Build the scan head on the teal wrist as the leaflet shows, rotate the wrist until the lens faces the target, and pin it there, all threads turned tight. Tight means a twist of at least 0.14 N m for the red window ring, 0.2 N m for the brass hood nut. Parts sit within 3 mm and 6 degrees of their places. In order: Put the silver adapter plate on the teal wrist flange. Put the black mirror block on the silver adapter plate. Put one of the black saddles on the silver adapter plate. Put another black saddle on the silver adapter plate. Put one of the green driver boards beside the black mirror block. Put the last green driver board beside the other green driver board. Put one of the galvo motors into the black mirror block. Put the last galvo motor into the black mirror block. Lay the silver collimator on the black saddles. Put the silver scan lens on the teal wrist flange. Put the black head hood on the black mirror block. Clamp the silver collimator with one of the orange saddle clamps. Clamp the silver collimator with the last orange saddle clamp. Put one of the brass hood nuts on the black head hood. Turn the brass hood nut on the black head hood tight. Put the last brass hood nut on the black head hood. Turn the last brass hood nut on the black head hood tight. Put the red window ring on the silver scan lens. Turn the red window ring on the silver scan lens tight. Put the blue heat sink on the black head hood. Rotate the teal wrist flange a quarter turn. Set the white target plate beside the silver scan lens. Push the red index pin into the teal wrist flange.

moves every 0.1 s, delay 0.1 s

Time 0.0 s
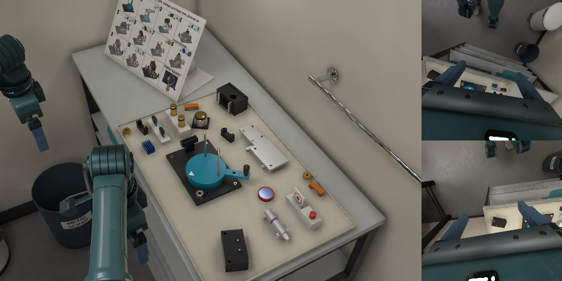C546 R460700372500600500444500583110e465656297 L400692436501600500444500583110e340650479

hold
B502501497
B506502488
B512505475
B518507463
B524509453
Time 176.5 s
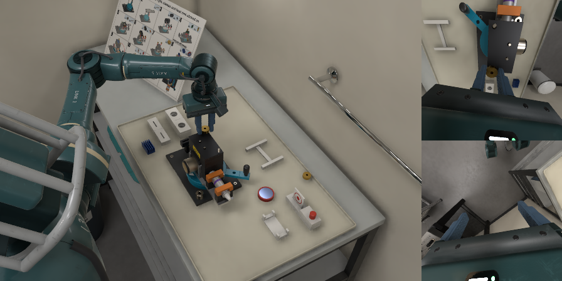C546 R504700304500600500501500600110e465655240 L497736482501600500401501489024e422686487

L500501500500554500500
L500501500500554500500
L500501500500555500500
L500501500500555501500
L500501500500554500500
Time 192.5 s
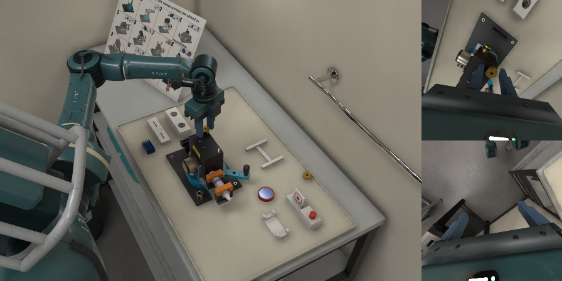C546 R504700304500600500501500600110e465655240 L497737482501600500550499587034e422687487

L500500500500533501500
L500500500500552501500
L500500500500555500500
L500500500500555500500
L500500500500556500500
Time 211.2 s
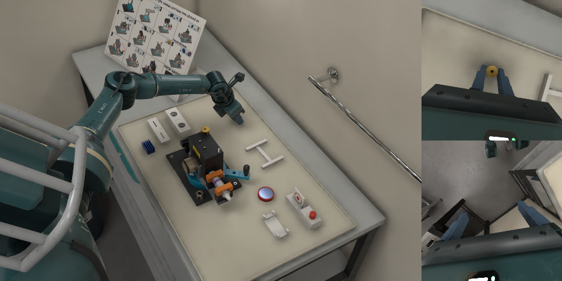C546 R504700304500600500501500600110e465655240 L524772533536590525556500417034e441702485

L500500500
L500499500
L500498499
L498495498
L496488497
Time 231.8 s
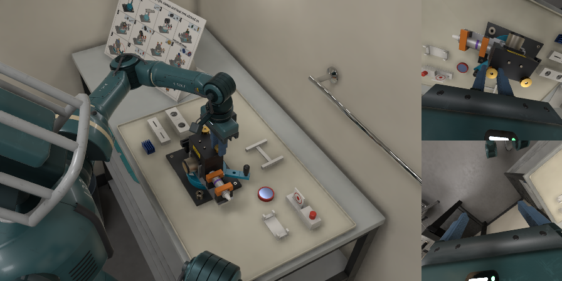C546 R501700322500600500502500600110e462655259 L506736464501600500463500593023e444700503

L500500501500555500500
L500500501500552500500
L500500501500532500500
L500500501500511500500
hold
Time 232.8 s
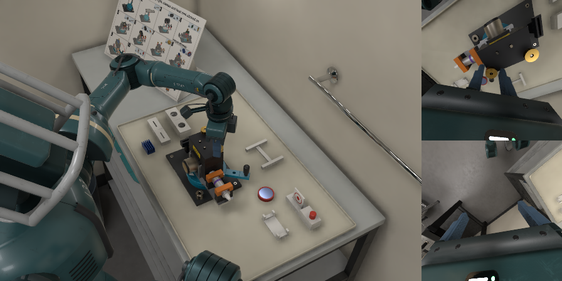C546 R501700322500600500502500600110e462655259 L506736464501600500509500600033e444700503

L501500500500444500500
L500500500500444500500
L500500500500444500500
L500500500500445500500
L500500500500445500500
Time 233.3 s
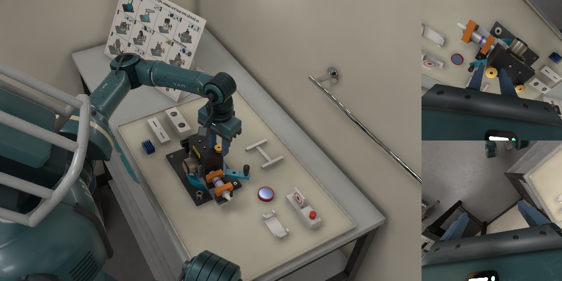C546 R501700322500600500502500600110e462655259 L507736464501600500412500548033e444700503

L500500500500444500500
L500500500500444500500
L500500500500445500500
L500500500500445500500
L500500500501444499500
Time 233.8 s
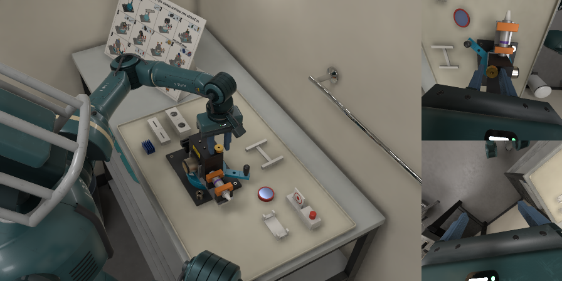C546 R501700322500600500502500600110e462655259 L507736465500600500415500448033e444700503

L500500500501444499500
L500500500500445500500
L500500500500445500500
L500500500500445500500
L499500500500444500500
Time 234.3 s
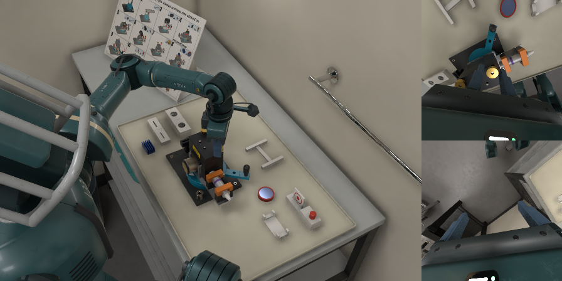C546 R501700322500600500502500600110e462655259 L507736465501600501503501400033e445701503

L499500500500444500500e500496500
L500500500500444500500
L500500500500445499500
L500501500500445500500
L500500500500444500500
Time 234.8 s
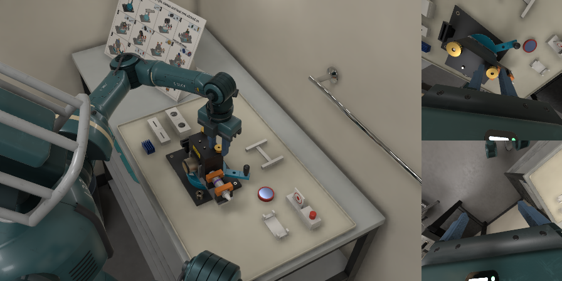C546 R501700322500600500502500600110e462655259 L506737465501600500588499453033e444700503

L501500499500444500500
L500500500500445500500
L500500500500445500500
L500500500500452500467
L500500500500491500500
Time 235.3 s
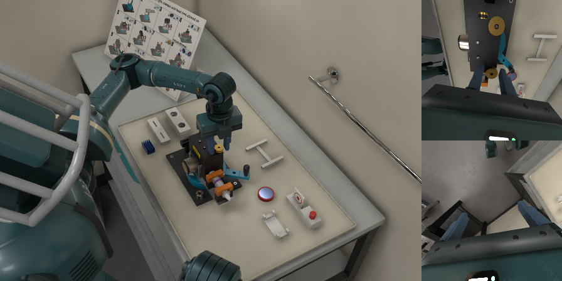C546 R501700322500600500502500600110e462655259 L507736464501600500585499553033e444700503

L500500500500533500500
L500500500500552500500
L500500500500556500500
L500500500500556500500
L500500500500556500500
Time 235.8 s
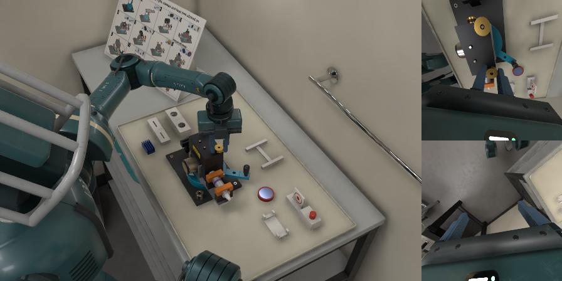C546 R501700322500600500502500600110e462655259 L507737464501600500599499488024e444700503

L499500500500556500500
L499500500500556500500
L499500500500555500500
L499500500500555500500
L499500500500556500500
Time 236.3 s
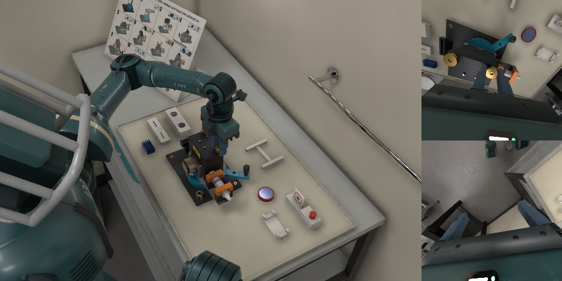C546 R501700322499600500502500600110e462655259 L507737464501600500539500408024e444701503

L499500501500556500500
L499500501500556500500
L499500501501555500500e499495501
L499500501501555500500
L499500501500556500500
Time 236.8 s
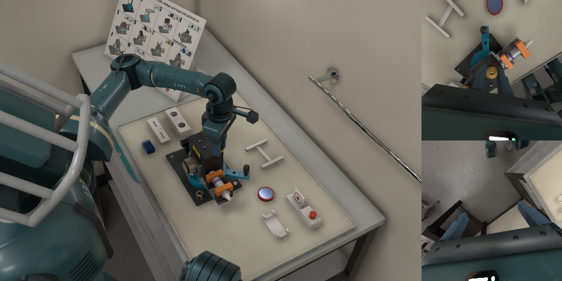C546 R501700322499600500502500600110e462655259 L507737464501600500439501421024e444700503

L499500501500555501500
L499500502501555501500
L499500502500556500500
L499500502500555500500
L500500502500555500500
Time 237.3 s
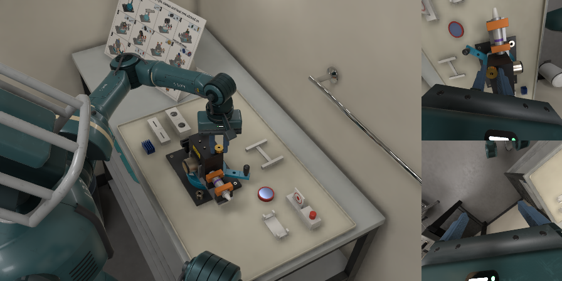C546 R501700322500600500502500600110e462655259 L507737464501600500401501514024e444700503

L500500502501556500500
L500500502501555500500
L500500501501555500500
L500500501500555500500
L500500501500556500500
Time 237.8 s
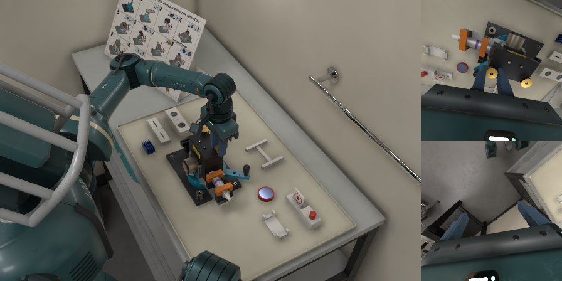C546 R501700322500600500502500600110e462655259 L506737464501600500463500593024e444700503

L500500501501556500500
L500500501501552500500
L500500501500532500500
L500500501500511500500
hold
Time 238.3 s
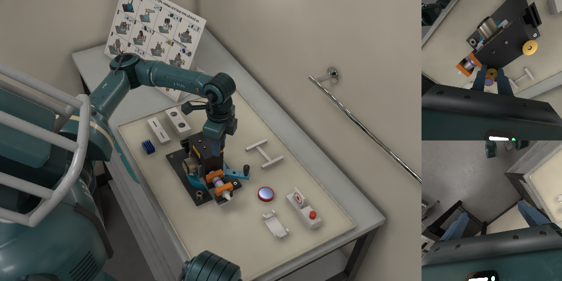C546 R501700322500600500502500600110e462655259 L506737464501600500542500591024e444700503

hold
L500500500500477500510
L500500500500453500500
L500500500500444500500
L500500500500445500500
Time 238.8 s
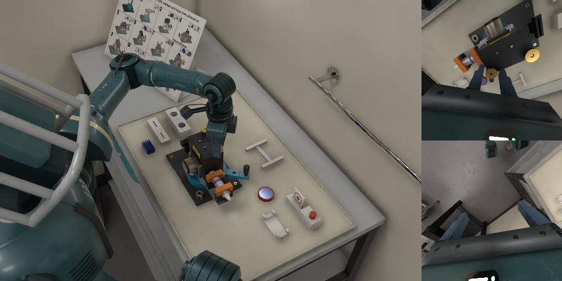C546 R501700322500600500502500600110e462655259 L506737465501600500498500600034e444700503

L500500500500445500500
L500500500500444500500
L500500500500444500500
L500500500500445500500
L500500500500445500500e500498500
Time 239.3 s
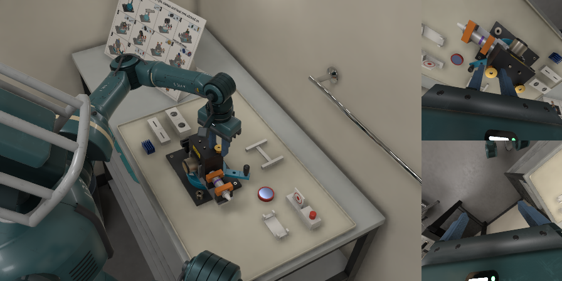C546 R501700322500600500502500600110e462655259 L506737465501600500412500548034e444700503

L500500500500445500500
L500500500500444500500
L500500500500444500500
L500500500500445500500
L500500500500445499500
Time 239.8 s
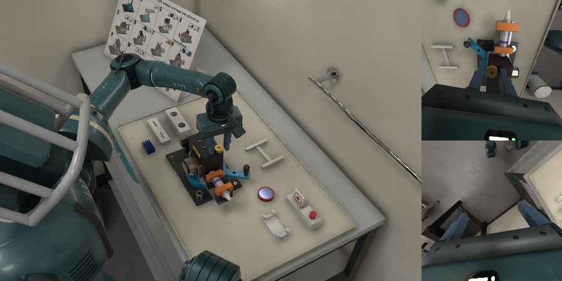C546 R501700322500600500502500600110e462655259 L507737465500600500415500448034e444700503

L500500500501444499500
L500500500500444500500
L500500499500445500500
L500500500500445500500
L500500500500444500500
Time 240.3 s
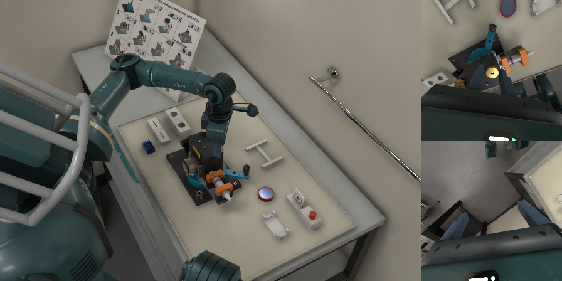C546 R501700322500600500502500600110e462655259 L506737464501600500503500400034e444700503

L500500500500444500500
L500500500500444500500e499496501
L500500500500445500500
L500500500500445500500
L500500500500444500500
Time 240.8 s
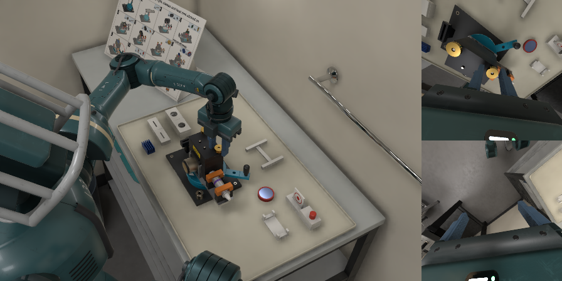C546 R501700322500600500502500600110e462655259 L507737464501600500588499453034e444700503

L500500500500444500500
L500500500500445500500
L500500500500445500500
L500500500500452500467
L500500500500491500500
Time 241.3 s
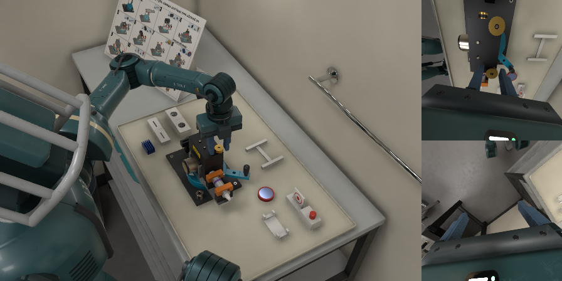C546 R501700322500600500502500600110e462655259 L506737465501600500585499553034e444700503

L500500500500533500500
L500500500500552500500
L500500500500556500500
L500500500500556500500
L500500499500556500500
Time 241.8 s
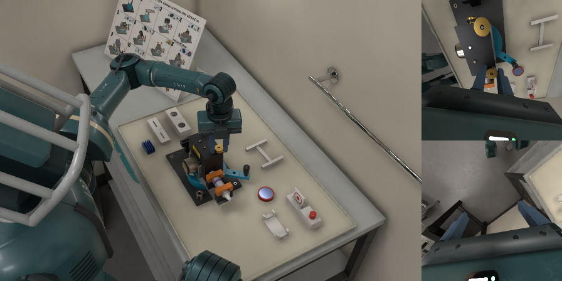C546 R501700322500600500502500600110e462655259 L507737465501600500599499488024e444700503

L499500500500555500500
L499500500500555500500
L499500500500556500500
L499500500500556500500
L498500500500556500500
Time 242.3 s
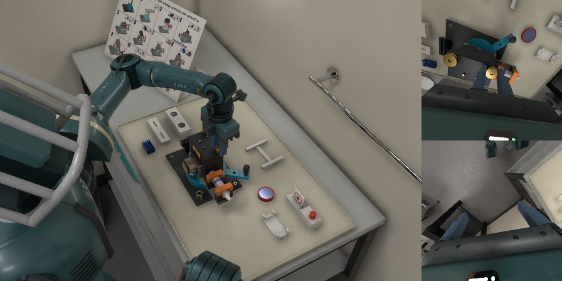C546 R502700322499600500502500600110e462655259 L507737464501600500539500408024e444700503

L498500500500556500500
L498500501501555501500
L498500501501555501500
L498500501500556500500
L498500501500556500500
